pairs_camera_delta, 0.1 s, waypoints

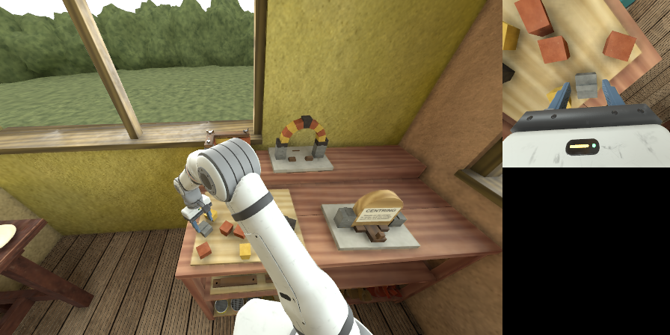R -205 243 765, 14 83 54, -59 51 -62, 61. Base. Head 8 39. Camera 753, 0 -77 -63

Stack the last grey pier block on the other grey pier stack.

position x=+0 y=+22 z=+18 rotation rx=+0.1 ry=-0.6 rz=-0.1 | base forward=+0 left=+0 turn_left=+0.0 | head pan=+0.5 tilt=+0.0
